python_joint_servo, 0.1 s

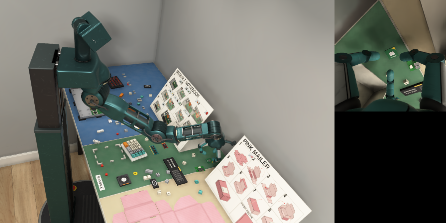R joints 16 56 59 33 -90 132, 667 -107 36, 0 0 -100, -77 -64 0, 49, tips 0 -34 140, 28 16 138, -28 16 138. Torso joints 532. Base. Camera 104 -1123 1139, 22 76 -61, 98 -17 14
arm.servo_j([0.281, 0.980, 1.036, 0.568, -1.577, 2.295])
arm.gripper.move(0.049)
arm.move_thumb(0.000, -0.034, 0.140)
arm.move_index(0.028, 0.016, 0.138)
arm.move_middle(-0.028, 0.016, 0.138)
torso.move(0.532)
base.move(0.000, 0.000, 0.000)

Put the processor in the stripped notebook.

arm.servo_j([0.292, 0.995, 1.009, 0.573, -1.578, 2.275])
arm.gripper.move(0.045)
arm.move_thumb(0.000, -0.030, 0.137)
arm.move_index(0.024, 0.014, 0.135)
arm.move_middle(-0.024, 0.014, 0.135)
